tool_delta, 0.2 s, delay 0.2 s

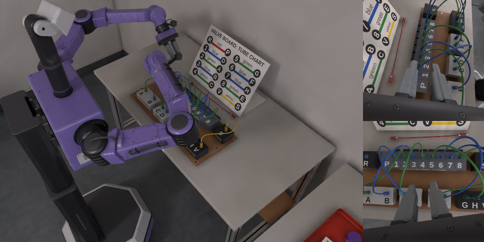R -44 967 1044, 32 88 35, 75 -1 -66, 23. L -44 966 1251, 43 73 -54, -79 1 -62, 23. Base. Camera 2045, -1 76 65, 100 2 0

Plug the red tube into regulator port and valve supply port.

R533535507505460488500 L512502497500473500500
